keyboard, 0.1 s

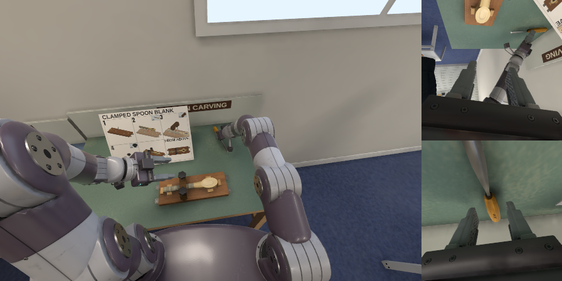R 61 748 666, -23 80 56, -93 -1 -37, 48. L -149 509 298, 67 63 39, -29 -26 92, 50. Base. Head 0 50. Camera 791, 0 77 64, 100 0 0

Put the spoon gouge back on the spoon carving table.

R> d3 r16 s13
